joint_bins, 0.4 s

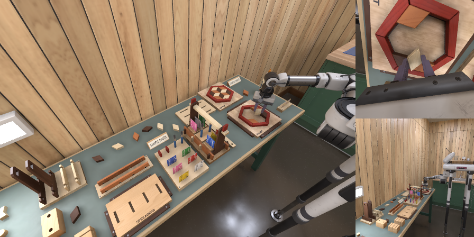R joints 84 92 -95 126 -92 85 -77, 604 -140 54, 0 0 -100, 87 49 0, 33. Torso joints 672. Base. Camera 243 703 809, 58 -38 -72, -58 -82 -4

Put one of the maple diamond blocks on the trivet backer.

128 127 126 128 126 127 128 53 128 128 128 128
